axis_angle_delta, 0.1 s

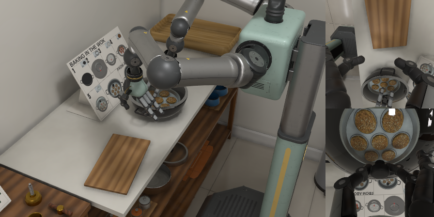R 505 41 141, 33 -1 -94, -1 100 -2, 24, tips 0 -23 144, 23 78 145, 0 18 145, -23 80 145. L 452 339 204, 0 1 -100, 100 1 0, 57, tips 0 38 135, 23 -100 131, 0 -37 137, -23 -101 131. Base. Camera -202 1440 1150, 35 -72 -59, -89 -45 1

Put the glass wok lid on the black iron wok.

right position: -0.1 0.0 -0.4; rotation: 0.21 0.13 0.97 0.1; gripper: 0.9; thumb: 0.0 2.5 -1.1; index: 0.0 0.0 0.0; middle: 0.0 -3.5 -1.8; ring: 0.0 0.0 0.0
left position: 0.0 0.0 0.0; gripper: 5.8; thumb: 0.0 0.0 0.0; index: 0.0 -0.4 -0.3; middle: 0.0 0.0 0.0; ring: 0.0 -0.2 -0.2
base: 0.0 0.0 0.0
